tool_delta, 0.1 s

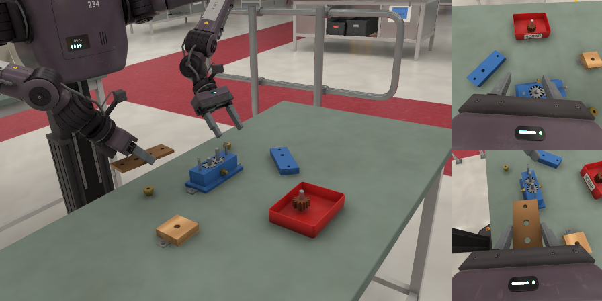R -233 413 895, 50 73 46, 68 0 -73, 58. L -18 414 1039, 44 72 -54, -78 1 -63, 66. Base. Camera 552, -3 42 91, 100 6 0

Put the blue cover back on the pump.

R537506530503500497490 L512453510488500511515 B500500500
